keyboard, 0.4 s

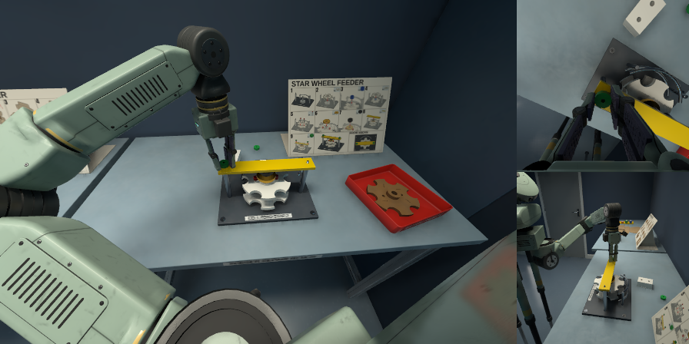R -94 299 358, 0 100 -1, 84 0 55, 25. Base. Head -25 43. Camera 462, 0 69 73, 100 0 0

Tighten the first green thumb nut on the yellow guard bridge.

> e47 x25
